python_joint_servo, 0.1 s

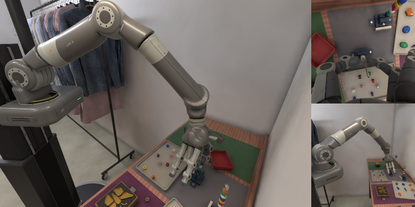R joints -3 57 -10 80 -20 43 133, 737 -106 959, 12 -24 -96, -76 -65 7, 17, tips 0 -21 158, 30 123 158, 0 19 160, -30 121 161. Torso joints 913. Base. Camera 588 -534 1431, -6 90 -42, 100 6 0
arm.servo_j([-0.051, 0.992, -0.173, 1.390, -0.352, 0.749, 2.315])
arm.gripper.move(0.017)
arm.move_thumb(0.000, -0.021, 0.158)
arm.move_index(0.030, 0.123, 0.158)
arm.move_middle(0.000, 0.019, 0.160)
arm.move_ring(-0.030, 0.121, 0.161)
torso.move(0.913)
base.move(0.000, 0.000, 0.000)

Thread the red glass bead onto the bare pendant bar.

arm.servo_j([-0.054, 0.962, -0.169, 1.437, -0.349, 0.729, 2.311])
arm.move_index(0.030, 0.125, 0.157)
arm.move_ring(-0.030, 0.126, 0.156)
